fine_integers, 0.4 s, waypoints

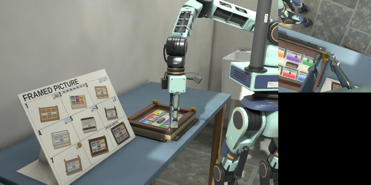R -193 500 82, -1 -1 -100, -100 6 1, 23. Base. Camera -1239 781 516, 95 -13 -29, -13 -99 2
-19264,49985,8198,21480,-22747,23,2293,0,0,0

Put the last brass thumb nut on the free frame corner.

-19028,50616,8018,21472,-22752,20,1141,-7,5,0
